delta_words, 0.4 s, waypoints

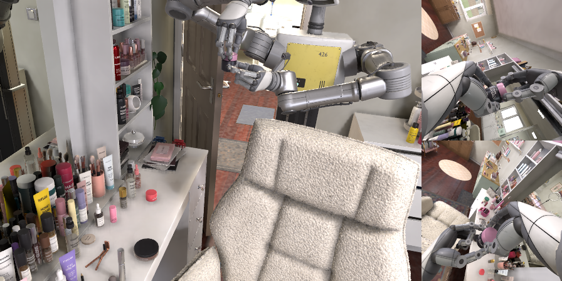R 77 262 1094, 0 100 0, -52 0 -85, 36, tips 14 25 133, 26 76 135, 6 79 135, -11 44 68. L 79 297 1096, -94 -34 6, 8 -6 99, 23, tips 14 -24 134, 16 -78 135, 7 -49 68, -11 -47 60. Camera 921, 3 45 89, 100 -6 0

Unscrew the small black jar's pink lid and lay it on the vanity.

R up 1 away 2 ccw 38 close 15t503536487i497482495m500479493r500501495 L away 1 tipaway 0 close 15t499459484i507544481m500501501r500500500
